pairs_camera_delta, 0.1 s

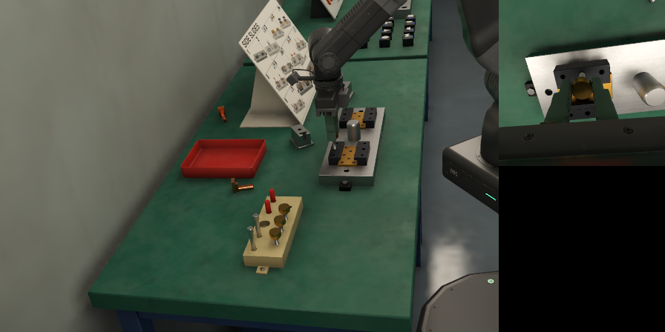R 205 -82 1519, 15 85 51, 30 -53 79, 24. Base. Camera 830, -15 -85 -51

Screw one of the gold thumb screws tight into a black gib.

position x=+1 y=+3 z=+2 grip=-24
